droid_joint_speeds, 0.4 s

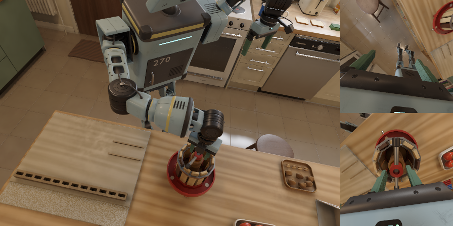R joints 107 21 -93 68 -85 90 -73, 570 -135 256, -1 0 -100, 86 51 0, 52. L joints -2 142 39 108 142 -87 42, 352 251 495, 0 0 -100, 0 -100 0, 110. Torso joints 499. Base. Camera 799 -477 986, -49 36 -79, 50 86 9

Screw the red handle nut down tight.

[-0.04, 0.00, -0.02, 0.01, -0.02, -0.04, 0.02, 0.53, 0.00, 0.00, 0.00, 0.00, 0.00, 0.00, 0.00, 0.00, 0.000, 0.000, 0.000, 0.000]
